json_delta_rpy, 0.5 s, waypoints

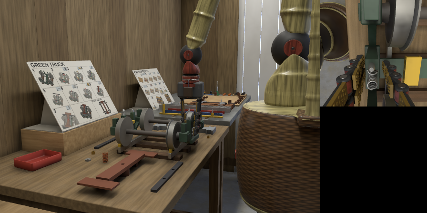R 374 11 96, 0 0 -100, 100 4 0, 32. Base. Camera 62 1103 364, 37 -92 -16, -93 -37 -1

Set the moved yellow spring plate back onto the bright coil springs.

{"arm": {"position": {"x": -1.3, "y": 0.0, "z": 46.5}}, "base": {"forward": -0.1, "left": -0.1, "turn_left": 0.0}}
